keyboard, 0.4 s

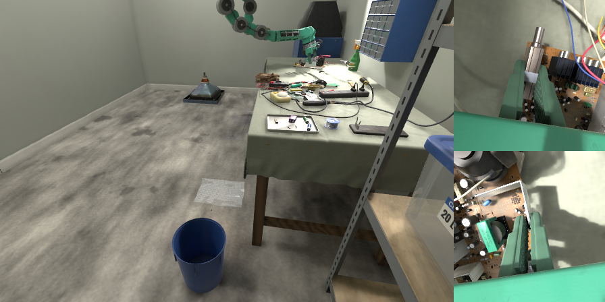R 702 359 1976, 34 94 -5, -17 1 -99, 6. L 823 357 2202, 39 92 -5, -12 0 -99, 14. Base. Camera 1118, -1 52 85, 100 1 0

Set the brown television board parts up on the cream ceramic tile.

R> f11 x6 L> f11 x14
